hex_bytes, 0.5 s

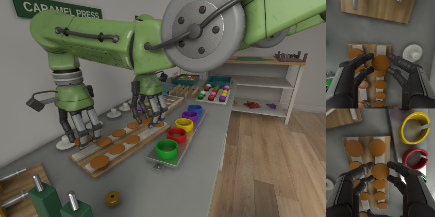R -53 240 484, -1 100 0, 78 1 -62, 29, tips 18 -23 146, 18 22 146, -18 22 146, -18 -22 147. L -220 240 384, -1 100 0, -79 -1 62, 30, tips 18 23 146, 18 -23 146, -18 -23 146, -18 22 146. Base. Camera 298, -1 39 92, 100 3 0

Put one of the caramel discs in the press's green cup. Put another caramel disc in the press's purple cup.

CB49B273F800800800E428008008008008008008008008008008008004EE3D173E800800800CB5800800800800800800800800800800800800800800800
